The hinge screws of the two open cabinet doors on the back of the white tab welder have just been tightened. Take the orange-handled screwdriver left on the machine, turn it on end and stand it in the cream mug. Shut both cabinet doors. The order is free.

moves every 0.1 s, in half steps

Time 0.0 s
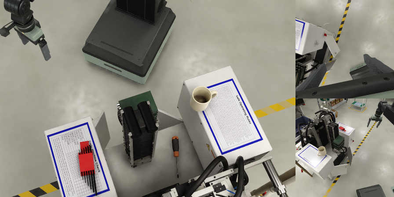C566 R403825446502600493421506561110e411758474

R500500500500500500469
R509498488496500498500
R519496470489502493460
R537492443482506486460
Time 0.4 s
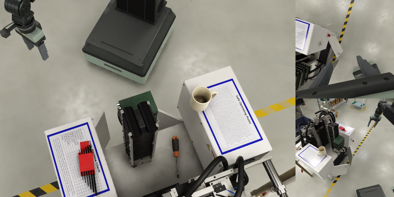C566 R406824442505599487422512562059e412758474

R552486417475510481460
R563478402469512476460
R567470397466512473470
R565462401468514472500
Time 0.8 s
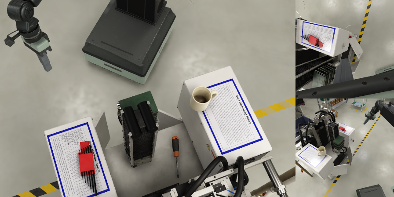C566 R419819421520592466432538563000e414758468

R561456406469516471500
R549460423475512474500
R534468446481508482500
R518480471489506489500
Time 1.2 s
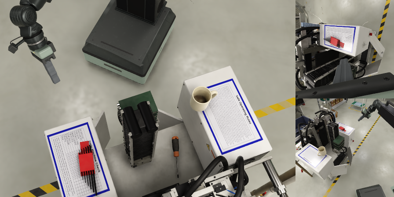C566 R429812406530581450445558561000e416758464

R507490489
hold
R500498500
hold
R500500500
R500506500e501506502
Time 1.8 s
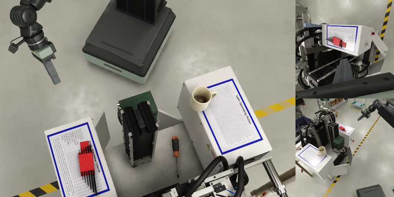C566 R429812406531580449446559560000e417758464

R500514500e501516502
R500522500e501522502
R500528500e501528502
R500534500e501536502
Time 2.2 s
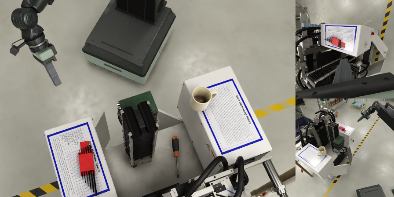C566 R429816406531580449446559560000e417762464

R500540500e502540499
R500548500e502542499
R500554500e504544495
R500556500e504544495
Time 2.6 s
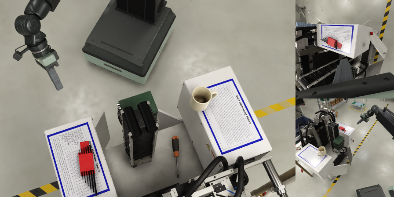C566 R429826406531581450446558561000e417772463

R500552500e503544498
R501552502e502544499
R501552502e502544499
R500550500e502544499
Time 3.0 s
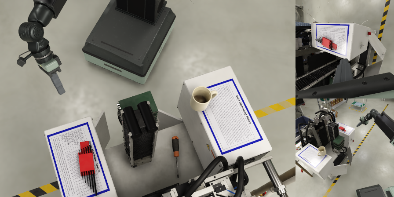C566 R429835406530581450446558561000e417781463

R500550500e500544500
R498550501e500544500
R498550501e500544500
R500550500e502544499
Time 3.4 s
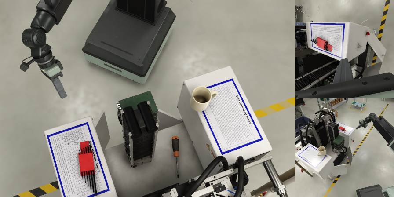C566 R429846406530581450446558561000e417792463

R500550500e502544499
R500552500e502544499
R500552500e502544499
R500552500e502544499
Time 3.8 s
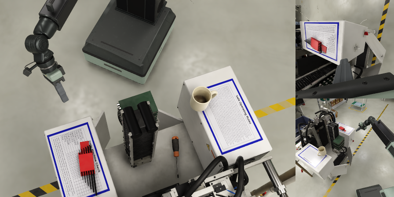C566 R429856406530581450446558561000e417801463

R500552500e502544499
R500550500e500544500
R500550500e501544502
R500550500e501544502
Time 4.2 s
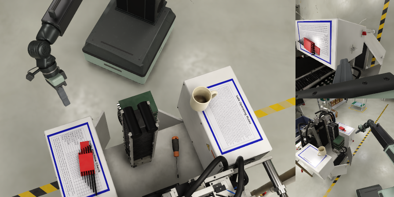C566 R429866406530581450446558561000e417811463

R500550500e500544500
R500552500e502544499
R500552500e502544499
R500550500e501544502
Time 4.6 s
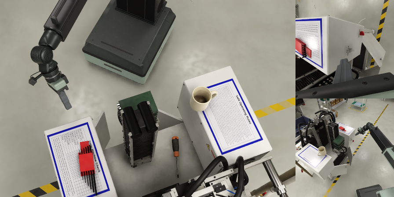C566 R429876406530581450446558561000e417822463

R500550500e501544502
R498550501e501544502
R501550502e501544502
R501550502e503544500
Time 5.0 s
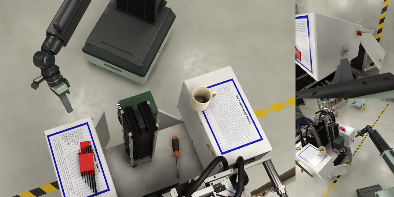C566 R429886406530581450446558561000e417831463

R500550500e502544499
R499552498e500544497
R500552500e502544499
R500548500e501544502
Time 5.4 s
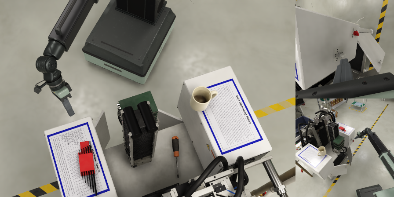C566 R429896406530581450446558561000e417841463

R500542500e499544506
R500532500e498538507
R498524501e499526506
R498514501e500516503
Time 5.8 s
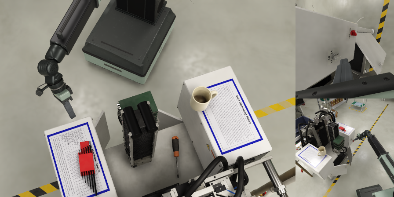C566 R429903406531580449446559560000e416850464

R500506500e501508502
hold
hold
R500500500
R500504500
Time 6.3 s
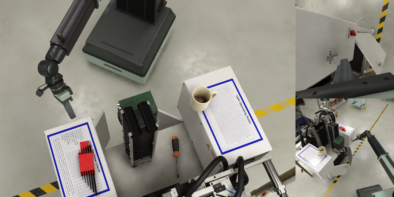C566 R429904406531580449446559560000e416850463

R501510502e501510502
R500518500e501518502
R500524500e501524502
R500530500e501532502
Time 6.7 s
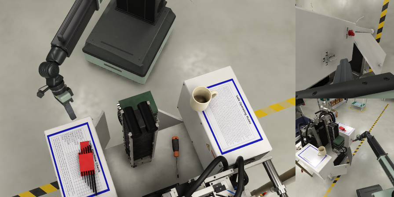C566 R429909406531580449446559560000e417854464

R500536500e501536502
R500544500e502540499
R500550500e503544498
R500556500e504544495
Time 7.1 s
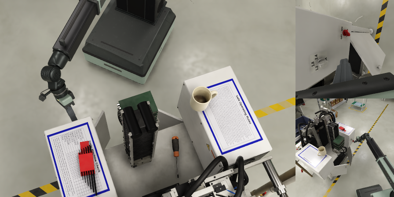C566 R429918406531581450446558561000e417863463

R500556500e504544495
R500552500e503544498
R500552500e502544499
R500550500e500544500
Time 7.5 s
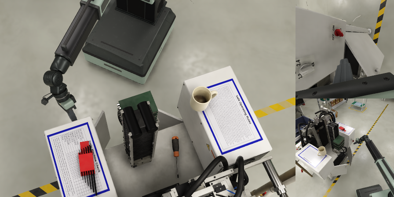C566 R429929406530581450446558561000e417873463

R500552500e502544499
R498552501e502544499
R500552500e503544500
R501552502e503544500
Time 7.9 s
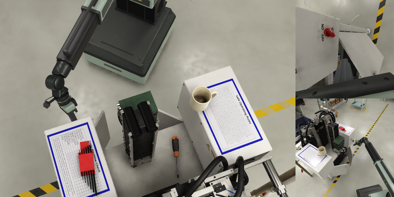C566 R429938406530581450446557561000e417883463

R501550502e503544500
R500552500e502544499
R499548498e500544500
R500550500e500544500
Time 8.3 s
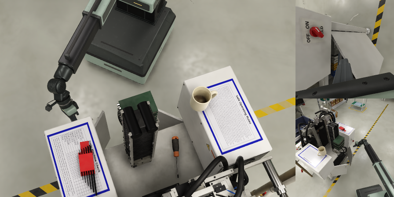C566 R429949406530581450446558561000e417893463

R498550501e500544500
R500552500e502544499
R500552500e502544499
R500552500e502544499
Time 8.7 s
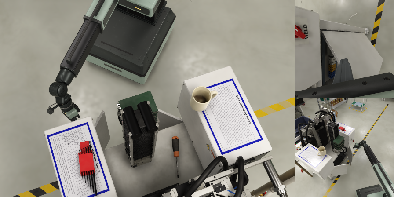C566 R429959406530581450446558561000e417903463

R500550500e502544499
R500550500e502544499
R500550500e501544502
R500552500e502544499
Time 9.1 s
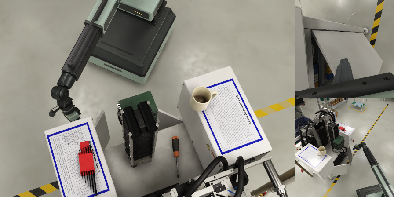C566 R429969406530581450446558561000e417913463

R500550500e500544500
R500550500e502544499
R500550500e500544500
R500552500e502544499
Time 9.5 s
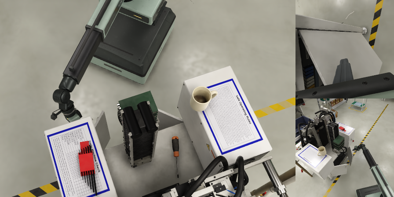C566 R429979406530581450446558561000e417923463

R500550500e501544502
R500550500e501544502
R498552501e502544499
R500550500e501544502
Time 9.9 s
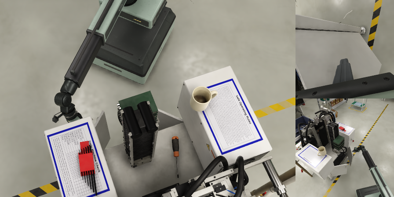C566 R429989406530581450446558561000e417933463

R500544500e500544503
R500538500e498544507
R500530500e499534506
R500520500e500522503
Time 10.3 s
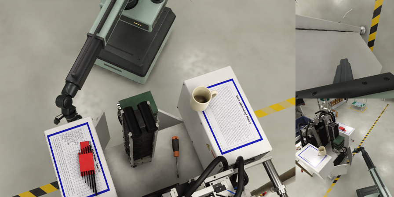C566 R429996406531580449446559560000e417942463

R501510502e501512502
hold
R500500500
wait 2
R515500493498498501500
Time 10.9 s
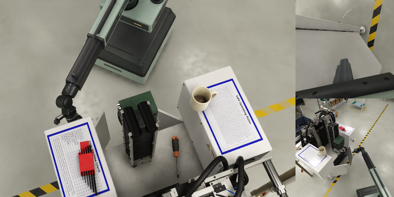C566 R429997406531580449446559560000e417943463

R529500485497496502500
R538498480497496502500
R539494482494498502500
R538484483488502501500
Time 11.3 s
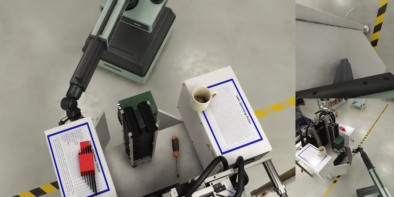C566 R436997402531579447444560557000e423944461

R539472482480506500500
R540466479477508503500
R542464475475508504500
R541464471475506507500
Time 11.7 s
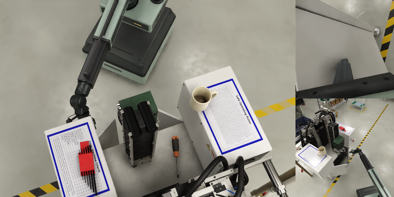C566 R445991397526571434445567550000e434943466

R533466471476506508500
R530470474481504508500
R524474476482504506500
R523476474483504508500
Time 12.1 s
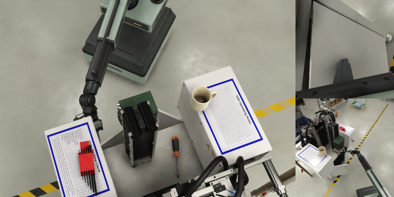C566 R452985392520562424443571542000e443943467

R520476474485504509500
R517478476485502509500
R516478478486502508500
R511482481491502507500
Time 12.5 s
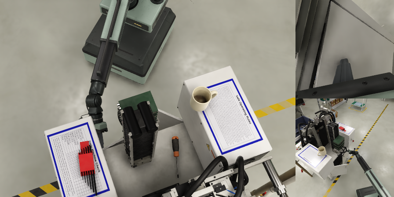C566 R456980386514554417439571536000e450944467

R511484484493500508500
R509486485493500508500
R507486487492502506500
R505486486491502507500
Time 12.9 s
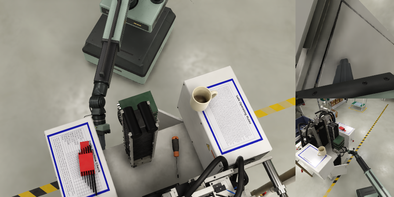C566 R457977383511551415435569533000e454943465

R505486486492500509500
R506490485495500506500
R507496487497500502500
R505498491498500501500
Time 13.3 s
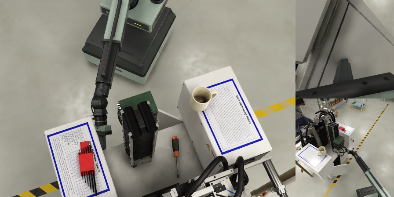C566 R458976381508548413432567531000e456943464

hold
hold
R499508506502496506500
R493520523508494514500
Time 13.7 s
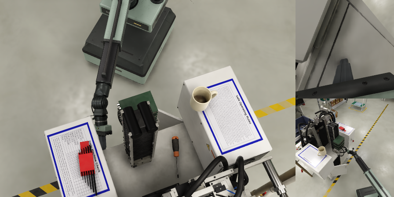C566 R458976381507549413431565531000e456943464

R484534551514492525500
R485546575520490532500
R501552593526486533500
R520552601529484533500
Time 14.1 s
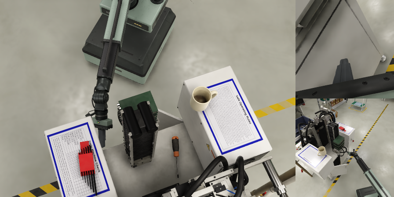C566 R456985396502561421417545532000e457944474

R535548607529482531500
R543546611529482528500
R546542611528482526500
R546538611528482526500
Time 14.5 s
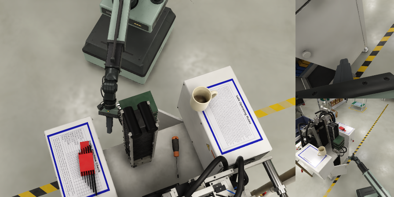C566 R464994419497575434405519526000e468944488

R546534614527482525500
R543530614527484525500
R544526612526486523500
R548522607525486519500
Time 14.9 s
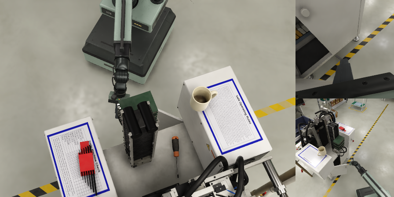C566 R474999444489584447401497516000e480944504

R556516591521486517500
R567512572515486516500
R576508555511486514500
R580504541509486511500
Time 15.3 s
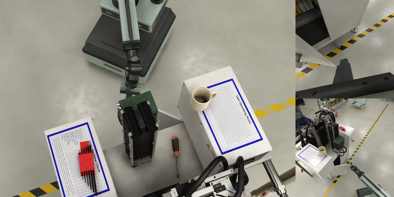C566 R485999459484588455401485506000e495944515

R584498523503486508500
R586492509498486507500
R584486498491486507500
R585480489486484508500
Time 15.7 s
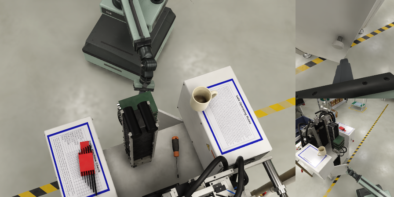C566 R506999463482586452403477495000e510943519

R582470479479482509500
R578460473473482511500
R573448466468480515500
R570440463465478514500
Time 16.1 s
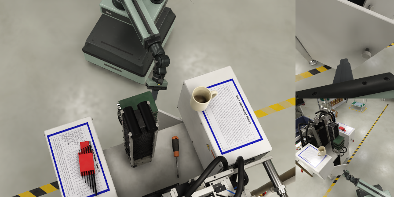C566 R521994458482576437406468488000e524943524

R570434466465478514500
R568434470465478514500
R556440471469480509500
R542450470475484504500
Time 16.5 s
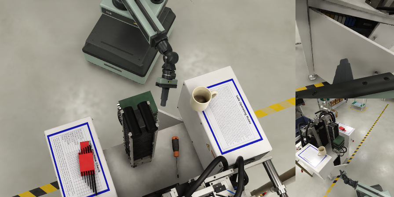C566 R537980451487554417413454483000e532943528

R519466462483490501500
R498482456490496497500
R484492454494502492500
R481496459497502490500
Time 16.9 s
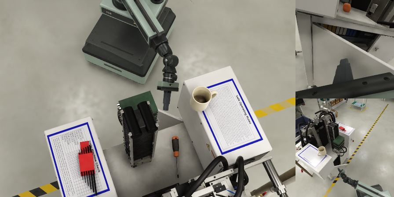C566 R538975442491548413413454484000e532943522

R481498466498500481500
R488498474498498471500
R488500471498500461500
R489498466501502456500
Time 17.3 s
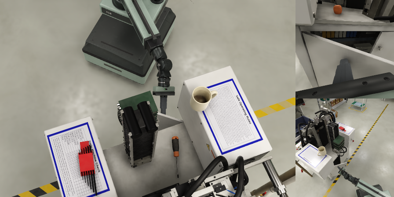C566 R535975435501548412405473484000e524943516

R488500461502504453500
R489498460503506452500
R494498459506508455500
R495500458506508459500
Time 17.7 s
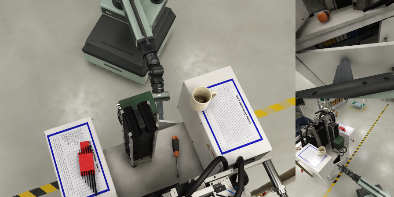C566 R533975426514548413401507488000e515943508

R496500460507506467500
R497498464505506474500
R501498472504504482500
R502500476503502488500
